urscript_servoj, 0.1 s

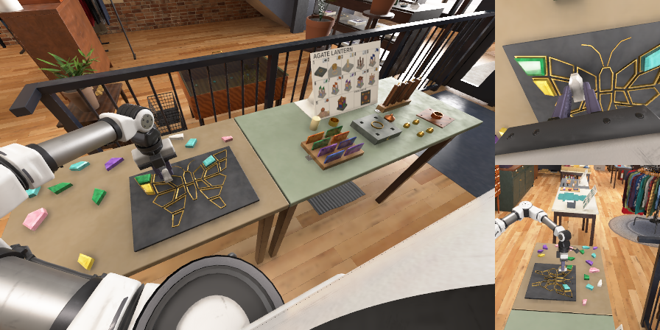R joints -61 108 100 108 75 75 -50, 714 69 66, 0 0 -100, 12 -99 0, 23. Torso joints 626. Base. Camera 241 -31 574, 59 -26 -76, -40 -92 0
servoj([-1.0660, 1.8850, 1.7472, 1.8845, 1.3148, 1.3174, -0.8731])
rq_move(202)
set_torso([0.626])
set_base([0.000, 0.000, 0.0000])

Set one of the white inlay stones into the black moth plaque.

servoj([-0.9857, 1.8767, 1.7412, 1.9228, 1.3315, 1.3161, -0.9208])
rq_move(228)
set_torso([0.628])
set_base([0.000, 0.000, -0.0001])
